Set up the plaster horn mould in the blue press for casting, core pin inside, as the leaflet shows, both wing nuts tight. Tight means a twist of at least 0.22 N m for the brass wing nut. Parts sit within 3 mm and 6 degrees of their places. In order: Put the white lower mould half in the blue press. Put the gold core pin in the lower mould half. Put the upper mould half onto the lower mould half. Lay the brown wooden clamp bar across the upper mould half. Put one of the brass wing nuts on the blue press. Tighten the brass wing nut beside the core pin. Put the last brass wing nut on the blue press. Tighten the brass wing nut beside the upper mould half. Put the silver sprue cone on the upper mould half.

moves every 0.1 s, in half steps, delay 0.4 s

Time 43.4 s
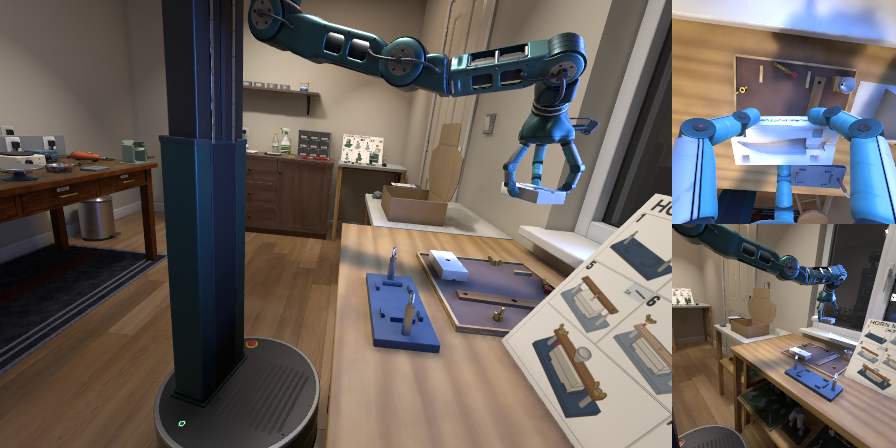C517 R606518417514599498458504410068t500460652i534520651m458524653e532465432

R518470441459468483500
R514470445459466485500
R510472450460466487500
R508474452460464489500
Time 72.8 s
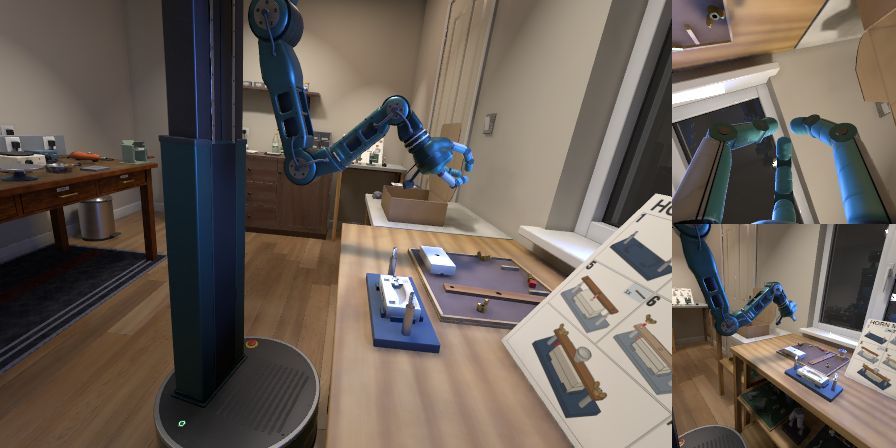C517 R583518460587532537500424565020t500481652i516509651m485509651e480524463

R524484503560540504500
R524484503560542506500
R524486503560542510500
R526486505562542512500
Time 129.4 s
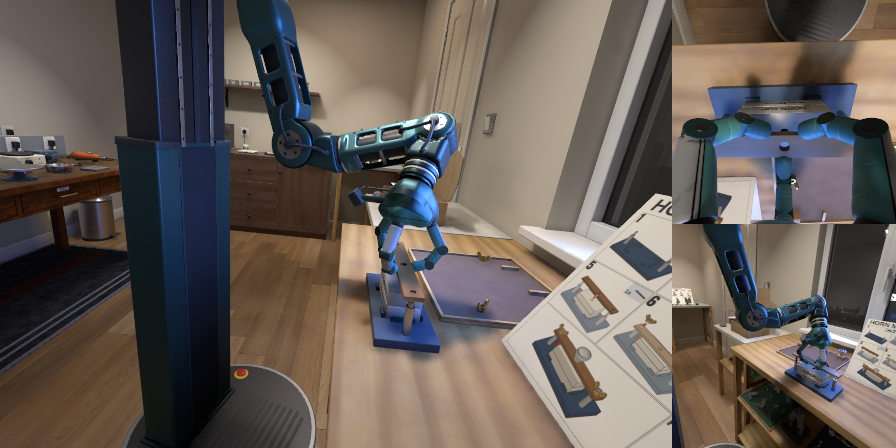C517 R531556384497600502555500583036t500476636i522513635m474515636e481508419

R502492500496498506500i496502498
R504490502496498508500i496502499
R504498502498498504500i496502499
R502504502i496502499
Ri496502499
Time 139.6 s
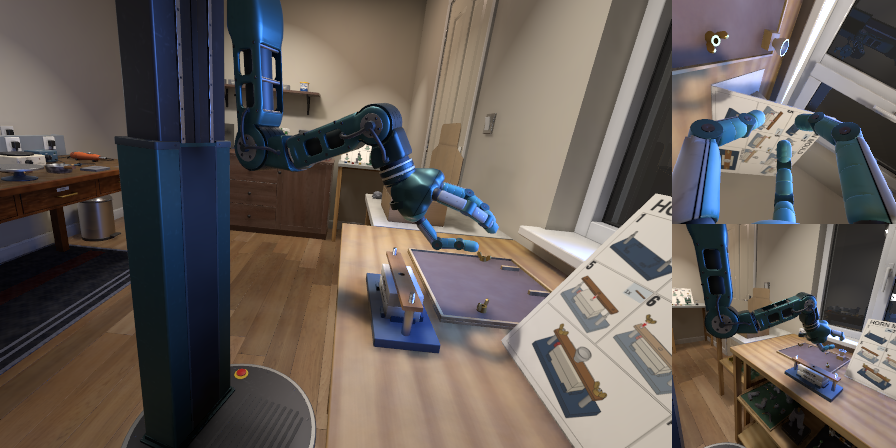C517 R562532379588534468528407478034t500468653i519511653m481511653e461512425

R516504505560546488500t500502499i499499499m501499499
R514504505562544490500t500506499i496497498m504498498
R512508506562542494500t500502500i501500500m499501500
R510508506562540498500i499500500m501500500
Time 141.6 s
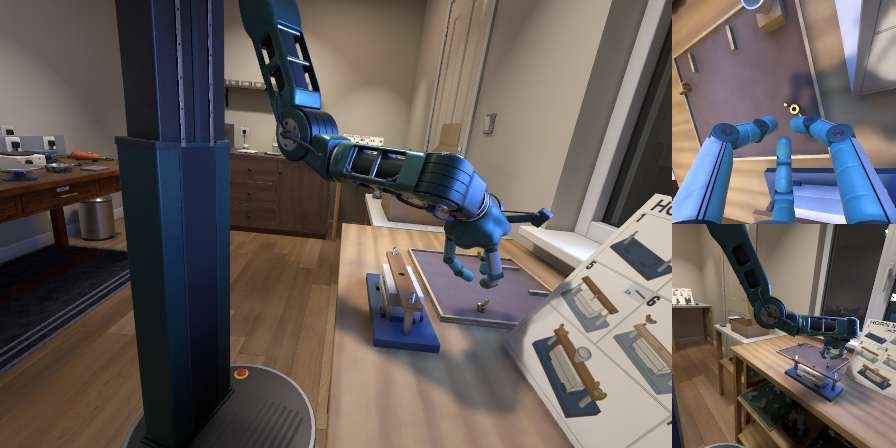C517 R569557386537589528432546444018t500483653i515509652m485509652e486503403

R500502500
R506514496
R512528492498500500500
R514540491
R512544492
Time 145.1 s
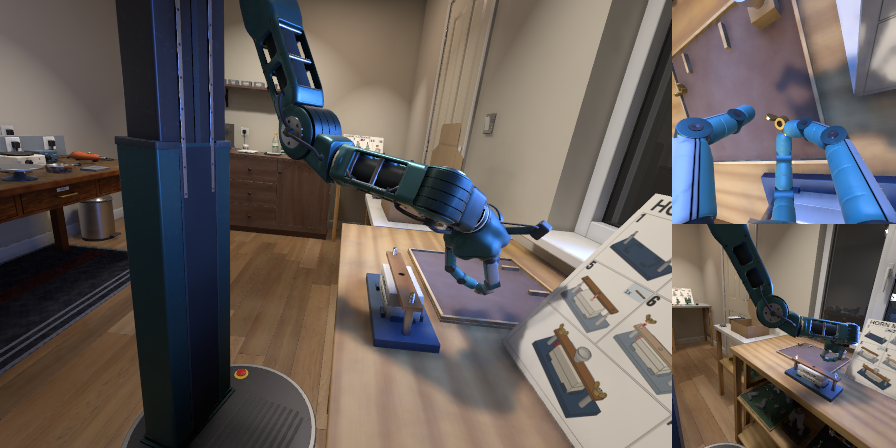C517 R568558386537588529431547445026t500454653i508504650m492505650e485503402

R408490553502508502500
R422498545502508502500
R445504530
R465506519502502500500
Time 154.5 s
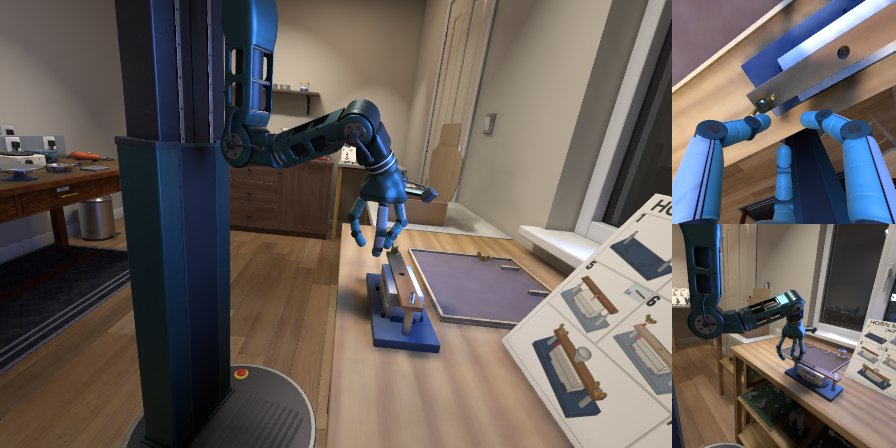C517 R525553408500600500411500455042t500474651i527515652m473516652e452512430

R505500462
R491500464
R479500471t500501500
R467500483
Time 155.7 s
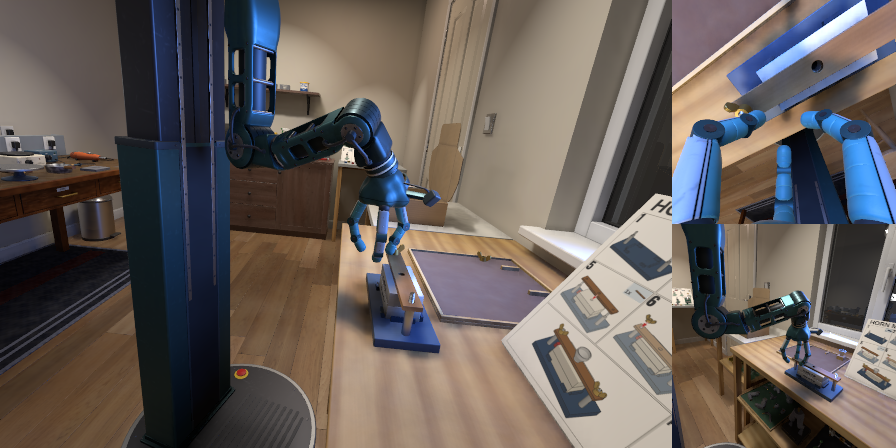C517 R523554402500600500411500455046t500469653i527515652m473516652e454512429

R536502505t500495501
R534502489t500494501
R529500477
R517500467t500495501
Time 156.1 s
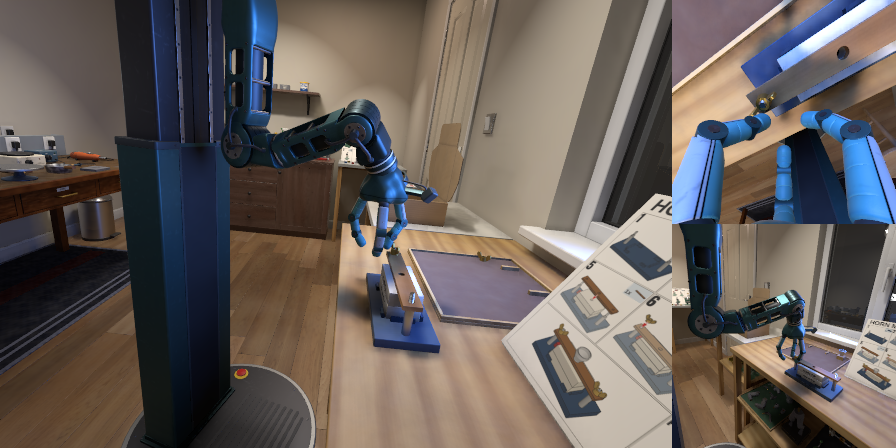C517 R524553408500600500411500455042t500474651i527515652m473516652e452512430

R505500462t500497501
R491500464
R479498471
R469500483t500503500
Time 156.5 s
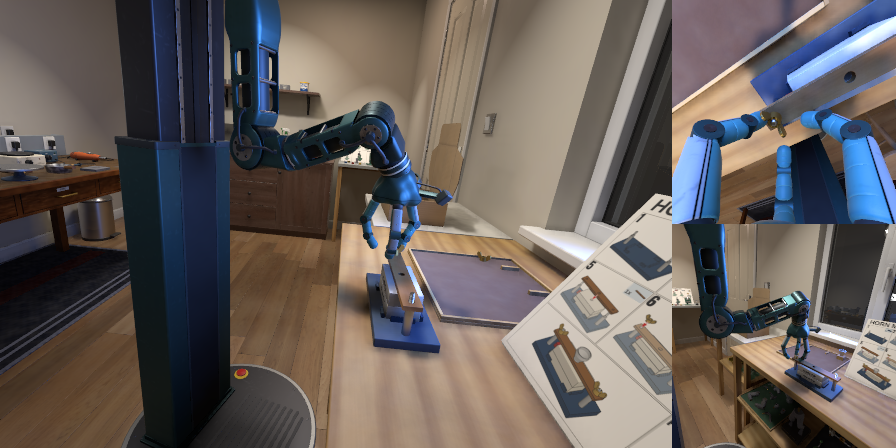C517 R531554406500600501411500454046t500469652i527515652m473516652e458512427

R464500495t500505499
R466500509t500506499
R471500523t500507498
R481502535t500506498
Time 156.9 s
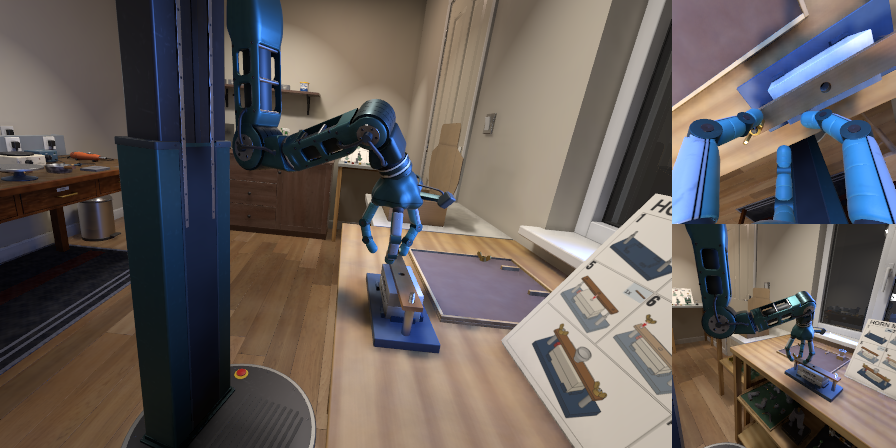C517 R530554400500600501411500454049t500464654i527515652m473516652e459512426

R493500538t500505499
R509500536
R519500529t500499500
R517502517t500496501
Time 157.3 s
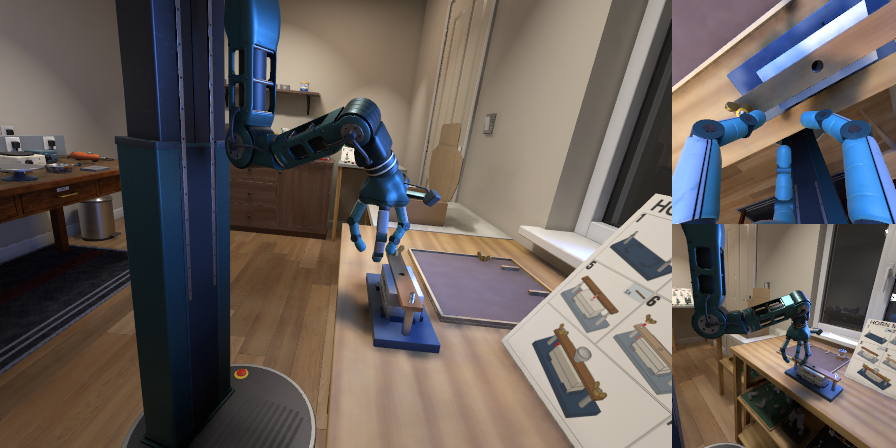C517 R524553401500600500411500455047t500467653i527515652m473516652e454512429

Rt500495501
Rt500494502
R502500500t500494502
Rt500494502
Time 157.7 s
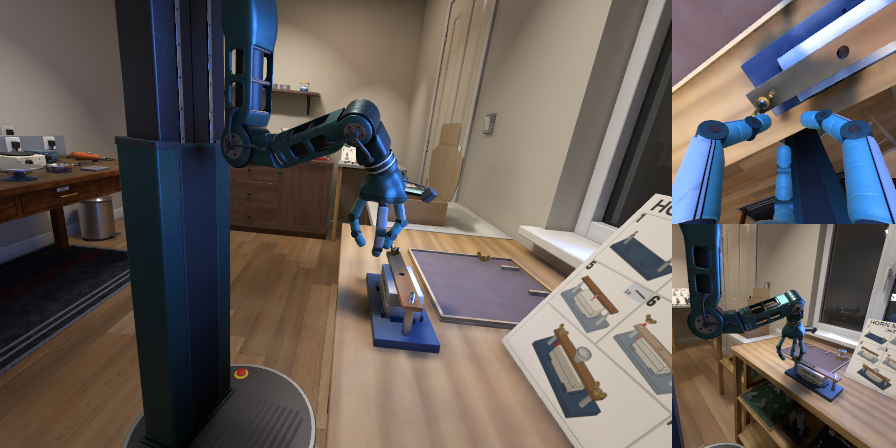C517 R525553408500600500411500455042t500474651i527515652m473516652e452512430

R506500502t500494501
R510500502t500495501
R514500501
R514500499
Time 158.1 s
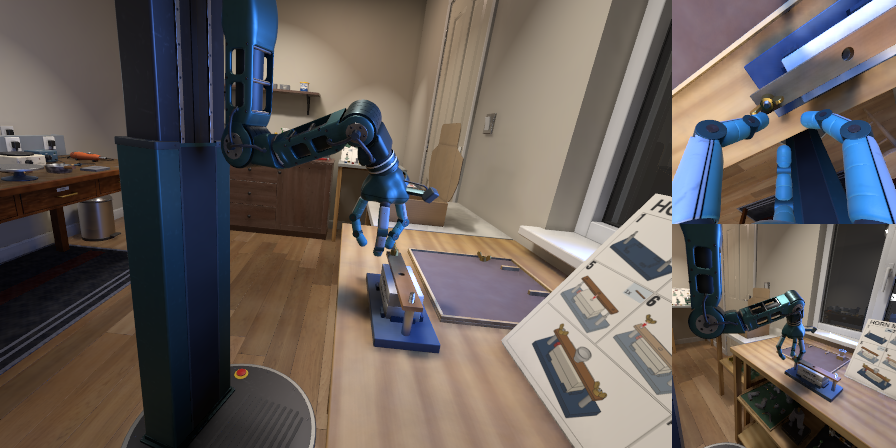C517 R525553408500600500411500455044t500471652i527515652m473516652e453512430

R514500497t500497501
R514500497
R512502496
R512502494
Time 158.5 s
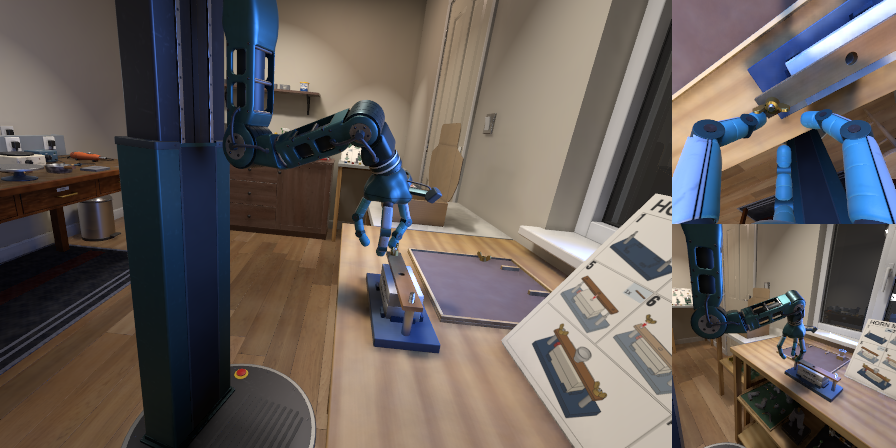C517 R527553409500600500411500454046t500468653i527515652m473516652e454512429

R510500492t500499500
R510500492
R510500490
R500500500t500499500
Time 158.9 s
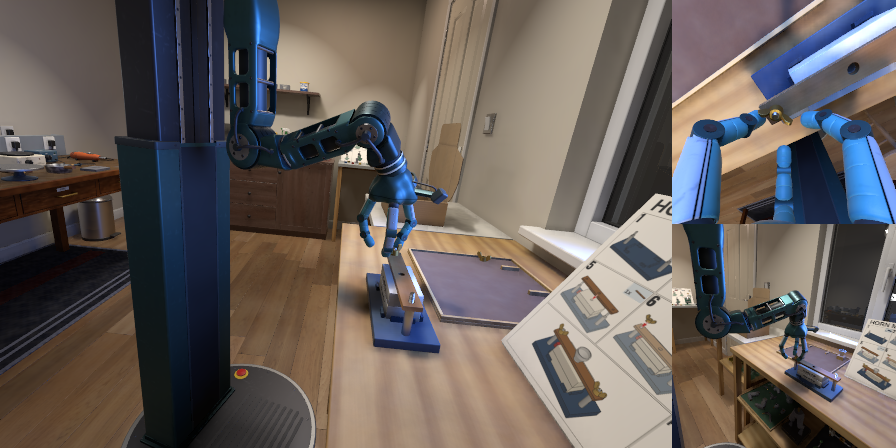C517 R529554408500600500411500454047t500467653i527515652m473516652e456512428

R498500504t500499500
Rt500500499
Rt500502499
Rt500502500
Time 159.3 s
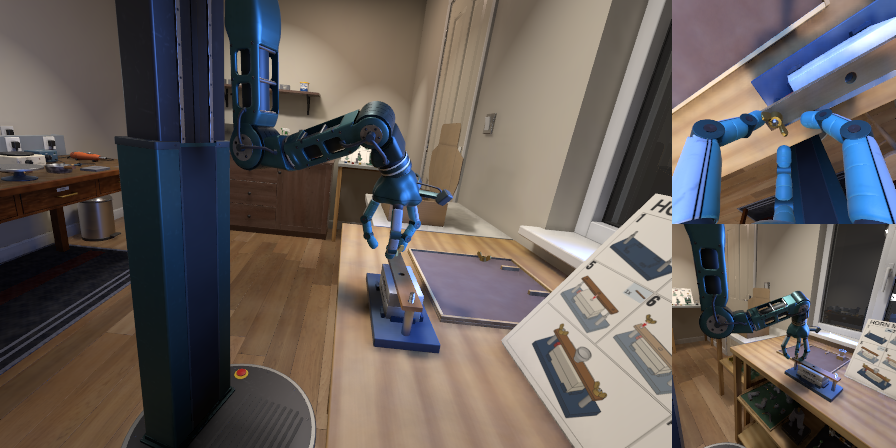C517 R531554407500600500411500454046t500467653i527515652m473516652e458512427

hold
R500498500
R502490500
R502482500
R500474500
R500470500
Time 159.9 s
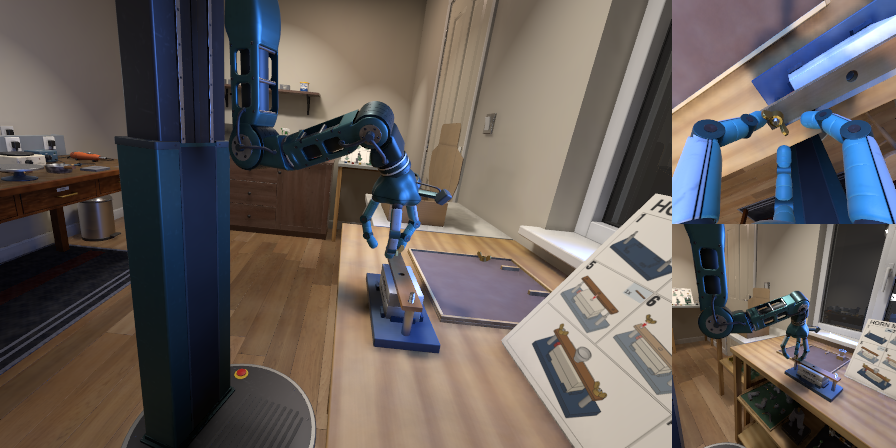C517 R530554407500600500411500454046t500469653i527515652m473516652e457512427

R500468500
R500474500
R500486500
R500494500
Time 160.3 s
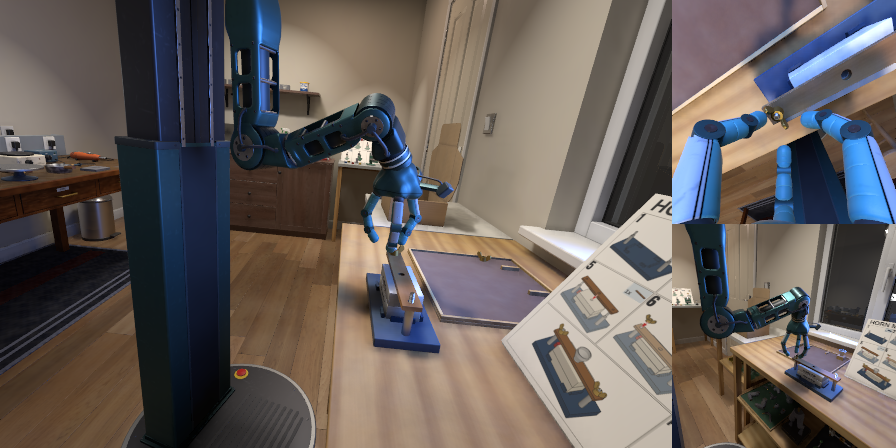C517 R531550407500600500411500454046t500469653i527515652m473516652e458512427

hold
hold
R506500500498496494500t500503500i499499501m501499501
R512498498495492486500t500508500i494497501m506497501
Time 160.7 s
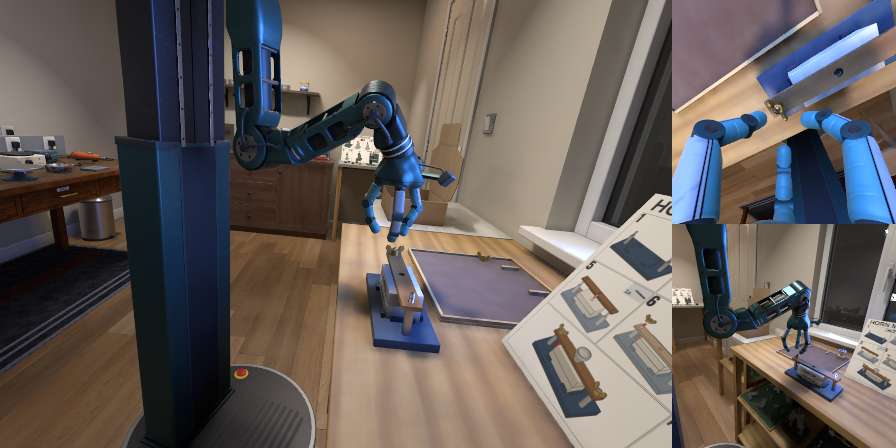C517 R531545407500600500411500454046t500469653i527515652m473516652e460512426

R520498495489486476500t500511500i490494500m510494500
R528498493485478469500t500505499i494496498m506496498
R538498491481468461500t500515493i481489490m519489490
R544498488474460457500t500502500i498499500m503498500
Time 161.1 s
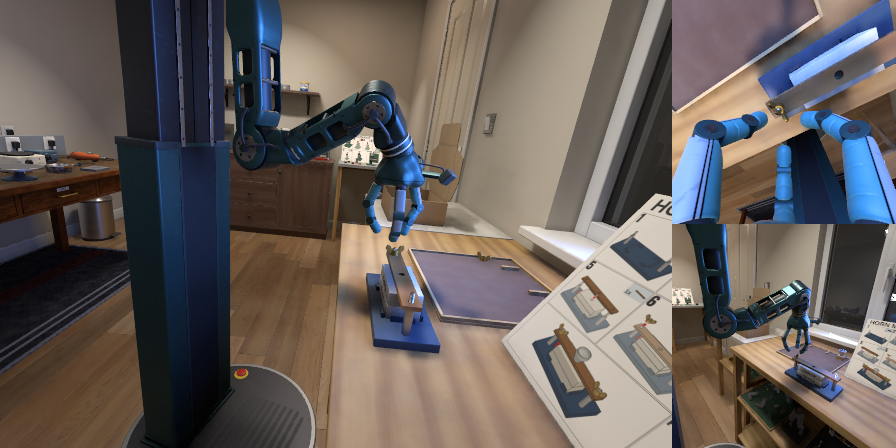C517 R532545407503600499412502453044t500471653i526515653m473515653e460512426

R542500490471456461500t500507498i492495497m509495497
R538500493467450469500t500495503i506504504m494504504
R522500495463446481500t500503499i496498499m504498499
R506500500462446489500t500496502i505503503m494503503
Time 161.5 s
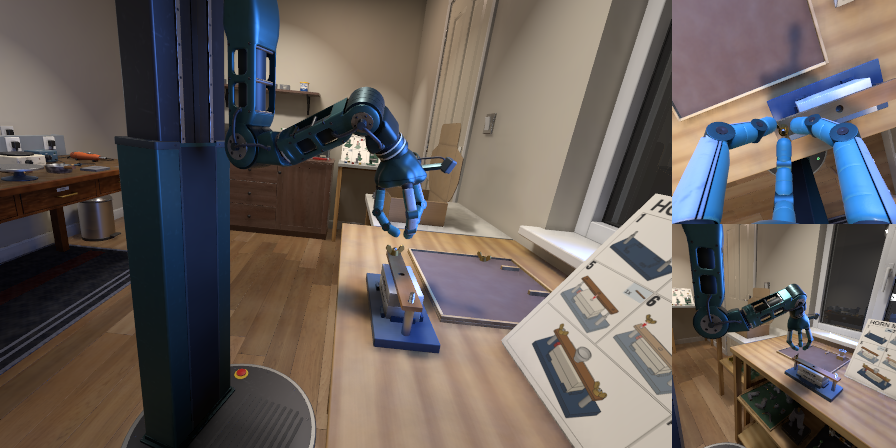C517 R539544405527596491424515437011t500485649i511507648m488507648e455512428

R486500507458448498500
R468502511454450504500
R459502516458458506500
R460502513464468505500
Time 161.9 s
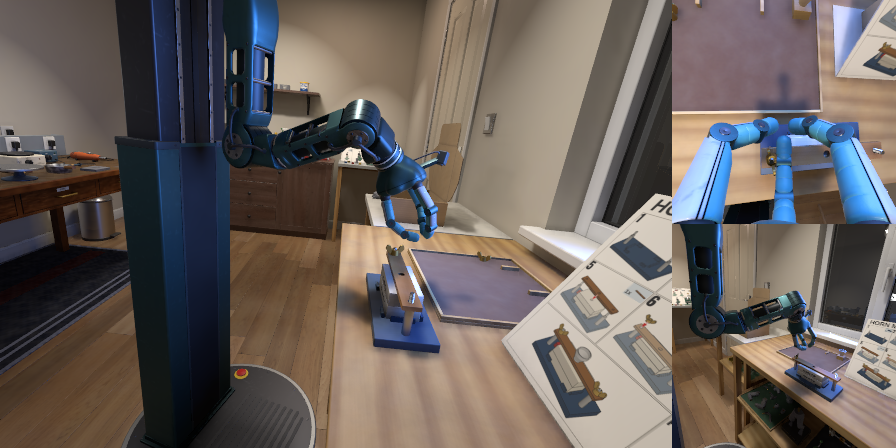C517 R545544404548586484451511414014t500484651i513507650m487507650e453512429

R468500511472478503500
R476500507482486501500
R488500502490494500500
R496502500
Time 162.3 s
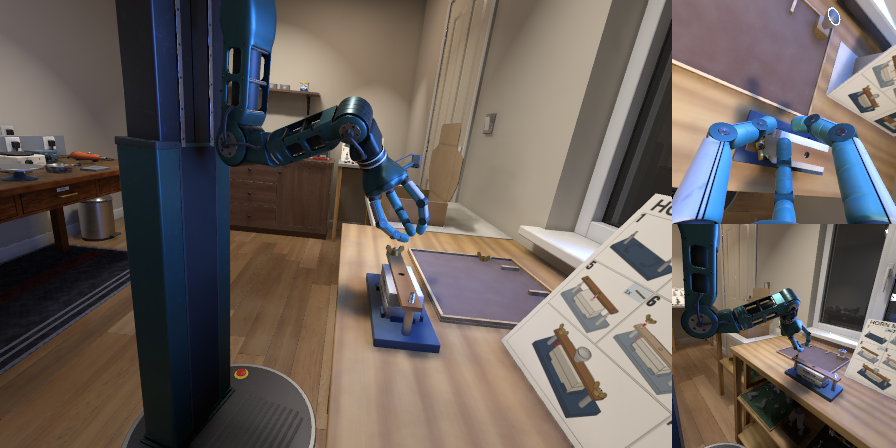C517 R539544406555580475486480403021t500481652i516509652m484509652e449512431

R500500500500500500500
hold
hold
R500514500
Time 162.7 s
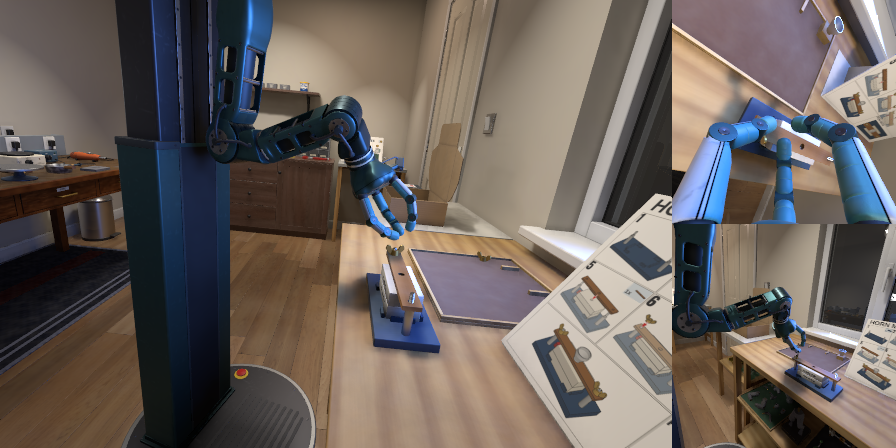C517 R535544407557576471495468406021t500481652i516509652m483510652e443511434

R500526500
R500532500
R500528500
R500524500
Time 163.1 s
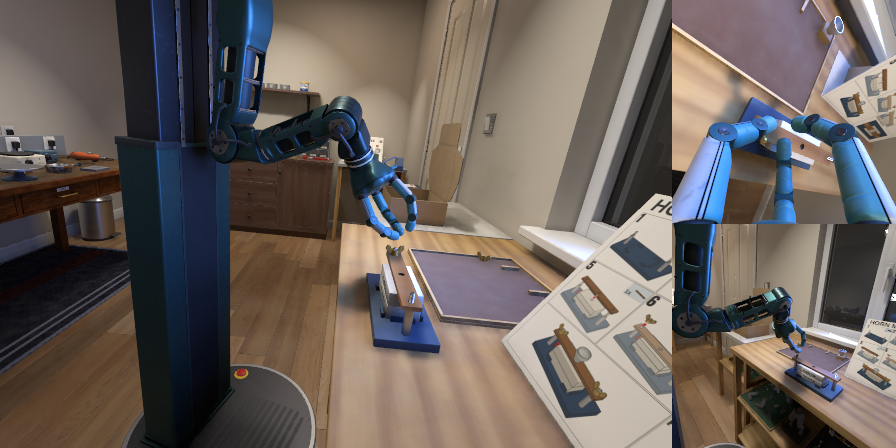C517 R535544407557577471495468405021t500481652i516509652m483510652e443511434

R500516500500502500500
R500510500500508500500
R500506500500516500500
R500504500500526500500
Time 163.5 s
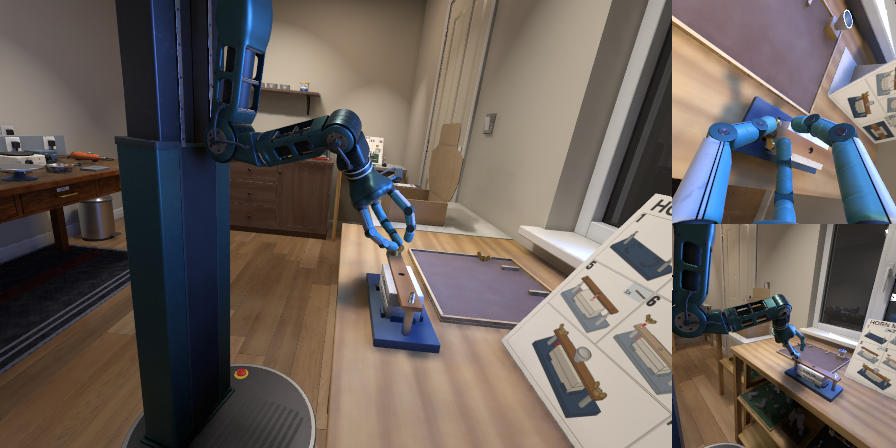C517 R535550407557577471495468405021t500481652i516509652m483510652e442511434

R500500502500534500500
R500500502500534500500
R500500502500530500500
R500500500500528500500
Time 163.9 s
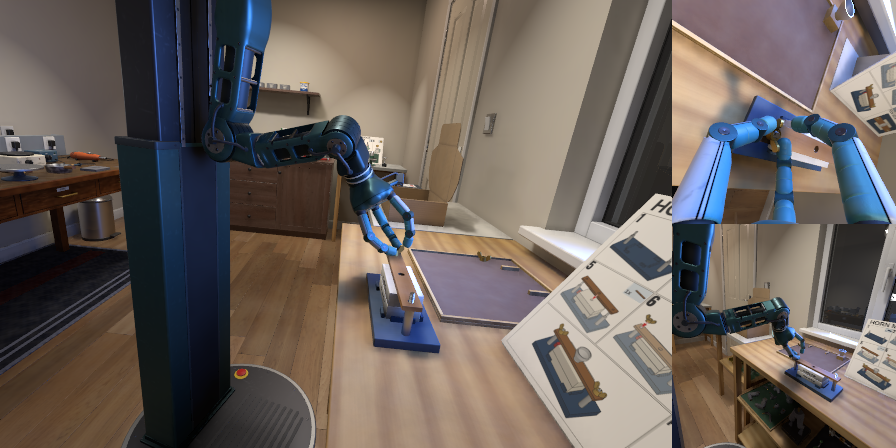C517 R535552407555577468489468406021t500481652i516509652m483510652e441510434

R502500502500528500500
R502500502500528500500
R500500502500526498500
R500500502500524498500
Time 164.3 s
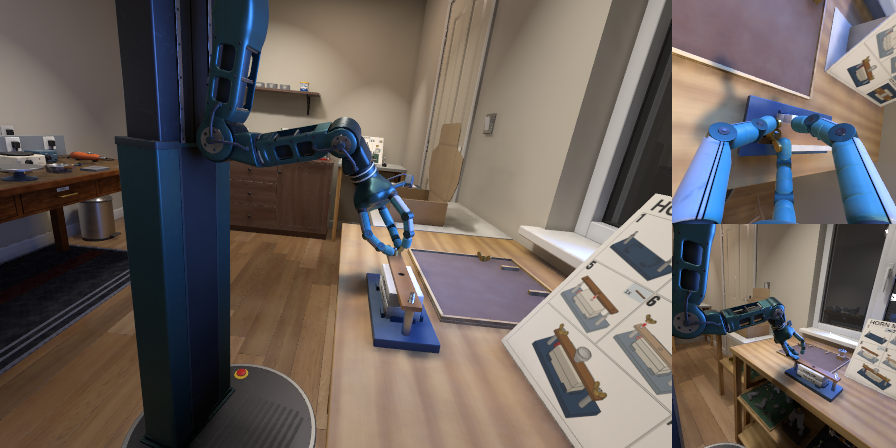C517 R535553407545577455466468412022t500481652i516509652m483510652e439510432

R500500502500524500500
R502500502500524500500m501499500
R502500502500524500500
R502500502500524500500
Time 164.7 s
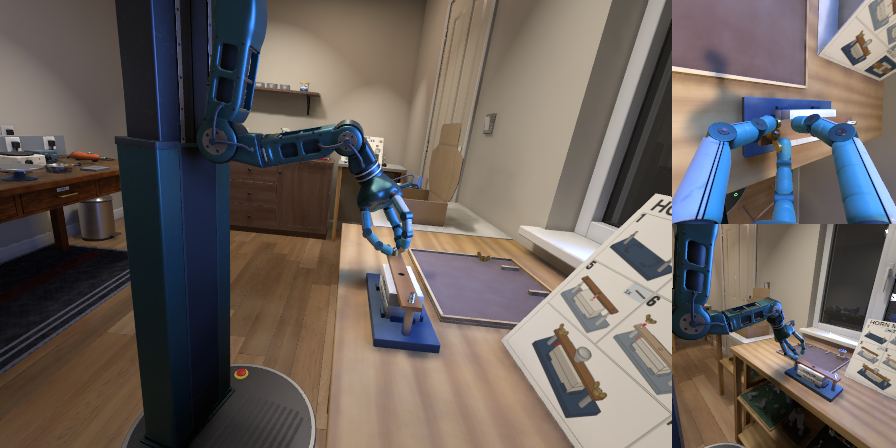C517 R535553407536576447449468420022t500480652i516509652m483510653e440510429

R502500500500526500500t500501500
R502500502500526500500m502499499
R502500502500524500500
R502500500500524500500
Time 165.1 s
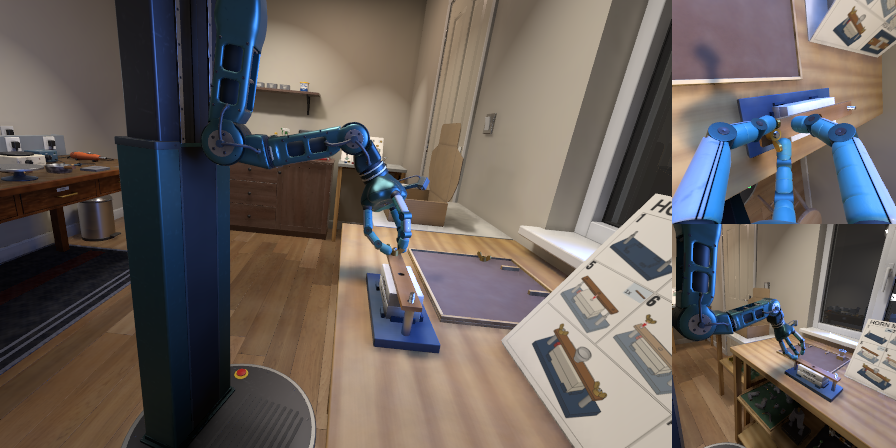C517 R535553407526576441437468430022t500480652i516509652m482510653e442511427

R502500502500526500500
R502500502500526500500t500502500
R502500502500524500500m503498498
hold
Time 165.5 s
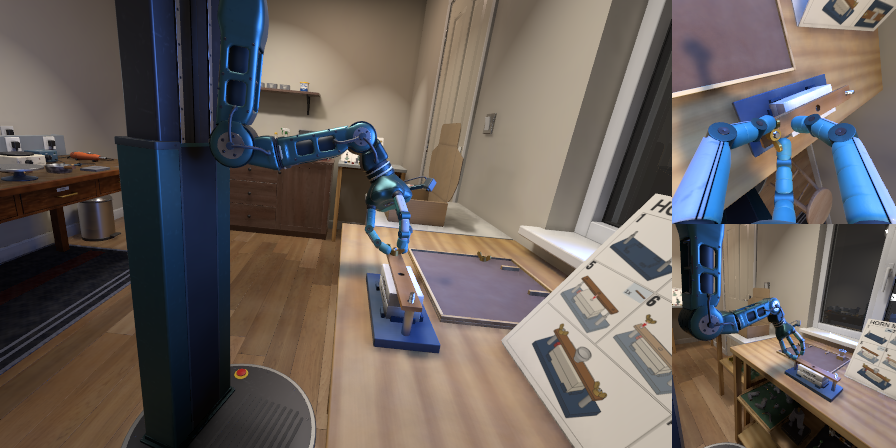C517 R535553407517576438427468440023t500480653i516509652m482510653e447512427

R502500502502506500500
Rt500503499
R502500500500502500500
hold
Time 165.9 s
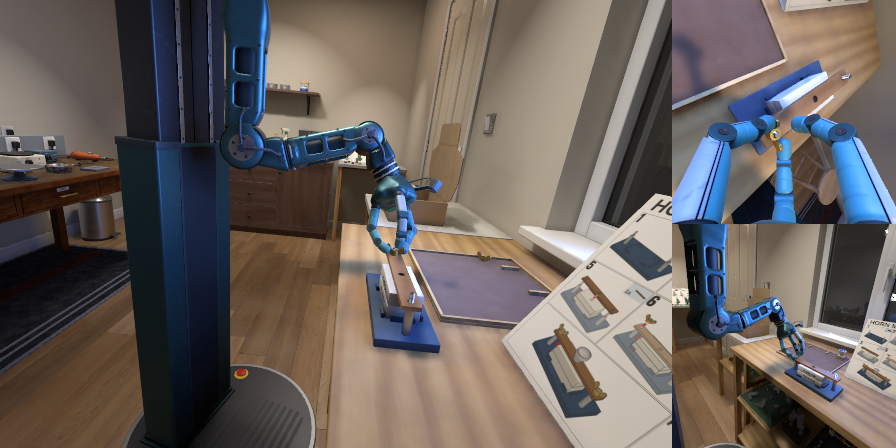C517 R534552407505576436417468455023t500480653i516509652m482510653e452512427

Rm504498498
R502500502500502500500t500503499
R502500502500512500500
R502500500500520500500t500504499m504498497
R502500502500524500500
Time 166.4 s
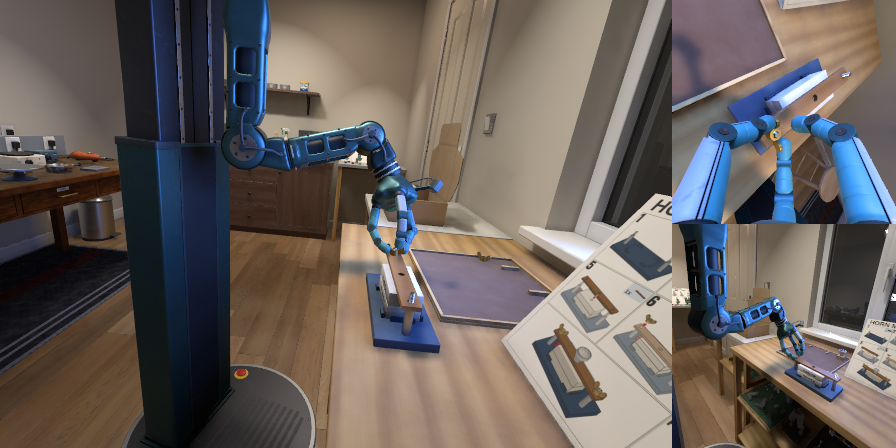C517 R534552407505577436417468455023t500480653i516509652m482510653e452512427

R502500502500524500500m504497497
R502500500500518500500
hold
R502500502t500505498
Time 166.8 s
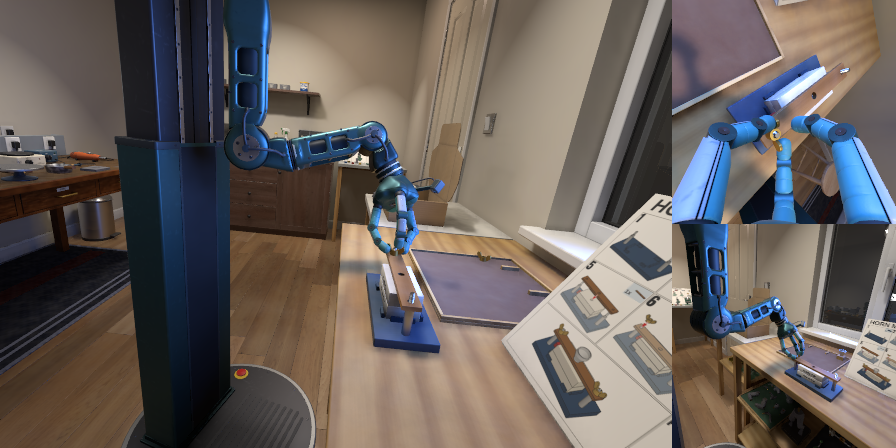C517 R534552407501577436414468461023t500480653i516509652m482510653e454512427

Rm505497497
R502500500502500500500
R502500502502492500500
R500500502500482500500
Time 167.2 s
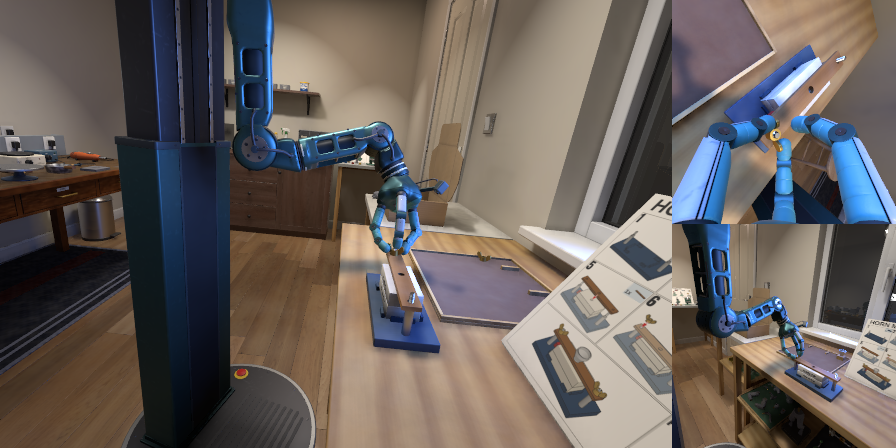C517 R534553407494577436410468470023t500480653i516509652m482510653e457512428

R500500502500476500500m506497498
R500500500500474500500
R500498500500474500500t500504499
R500498500500474500500
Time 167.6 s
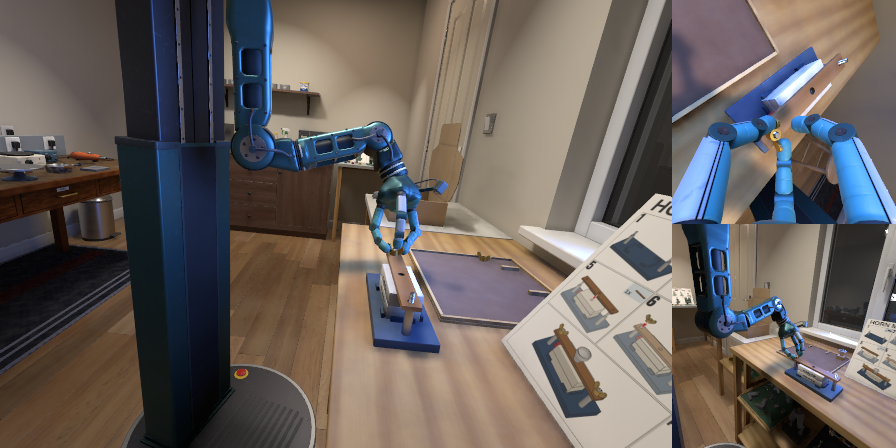C517 R534553407497577436412468466022t500480652i516509652m483510652e457512428

R500500500500474500500t500502499
R500500500500474500500m503498499
R498496498500474500500t500501499
R500492498500472500500t500500499m502499499
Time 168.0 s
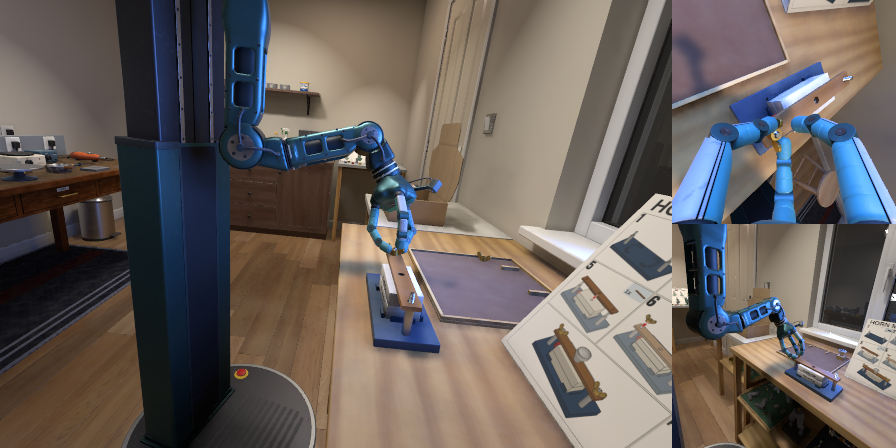C517 R535553407509577437420468450019t500483652i516509652m485509652e451512427

R500486500500472500500t500499500
R500480500500476500500t500498501m498501501
R498476498500478500500t500498501m497502501
R498474498500480500500t500498501m497502501
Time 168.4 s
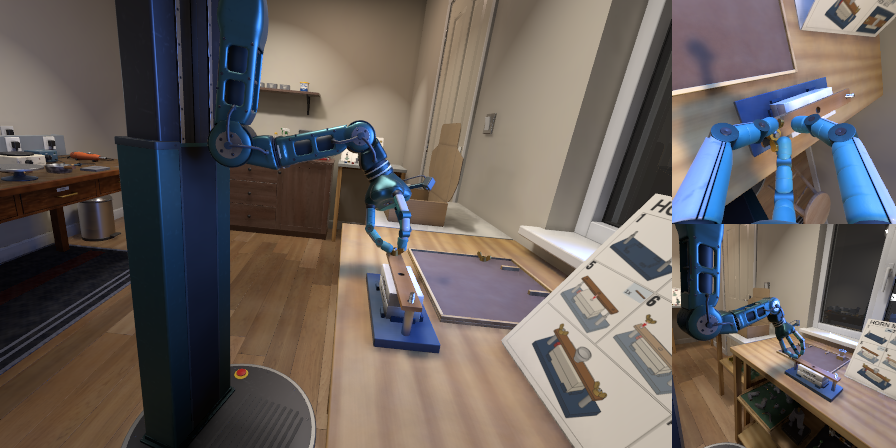C517 R535552407521577439431468436017t500484651i516509652m486508651e446511427

R498476500500482500500m498501501
R500480500500486500500
R500488500500492500500
hold
